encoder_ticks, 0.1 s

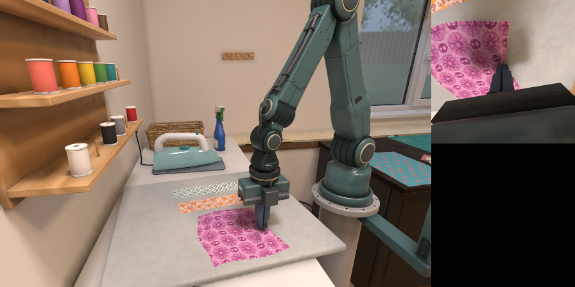R joints -18 17 138 0 24 -79, 278 88 31, 0 0 -100, -99 -11 0, 2. Camera 444 555 400, -11 -94 -31, -99 12 -2
1848,2242,3623,2048,2326,1151,2

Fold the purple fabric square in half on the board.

1849,2248,3622,2048,2320,1150,0
